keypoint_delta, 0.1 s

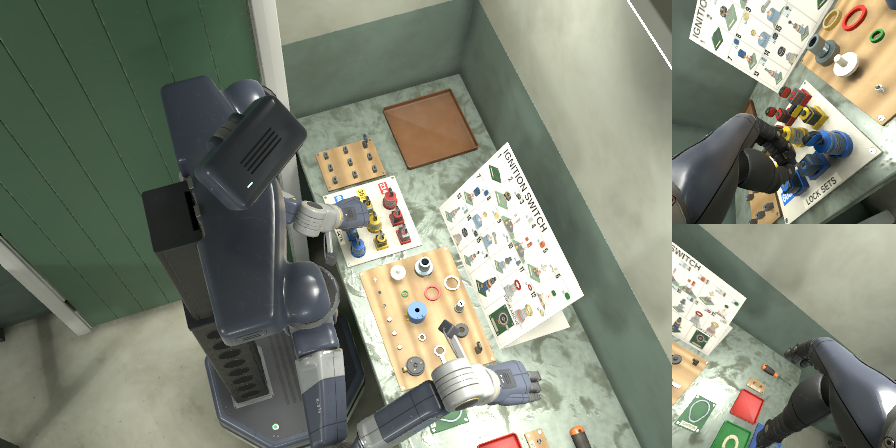R 271 1393 338, 0 100 0, 96 0 29, 96, tips 15 -12 123, 21 106 124, 4 106 125, -13 107 122, -28 104 102. L 5 1756 855, -7 94 34, -97 1 -24, 1, tips 15 -39 124, 24 -55 125, 6 -55 125, -10 -43 56, -22 -42 51. Base. Camera 1838, -2 90 44, 100 2 0

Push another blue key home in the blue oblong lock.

R500500500500500500500500500 L500510501504500501495500499t500490496i499505498m500505498r500500500l500500500 B500500500
